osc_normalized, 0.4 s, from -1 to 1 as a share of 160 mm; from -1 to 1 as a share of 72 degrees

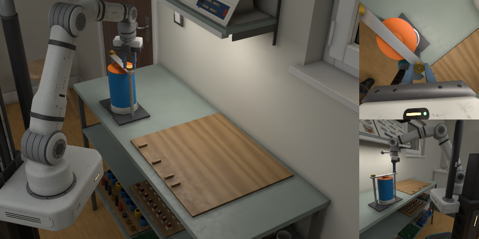R 150 559 264, 0 1 -100, 100 10 0, 27. Base. Camera 764 -1030 1099, -20 81 -54, 97 25 0

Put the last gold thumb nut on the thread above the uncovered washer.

[0.000, 0.000, 0.000, 0.000, 0.000, 0.000, 0.24, 0.000, 0.000, 0.000]
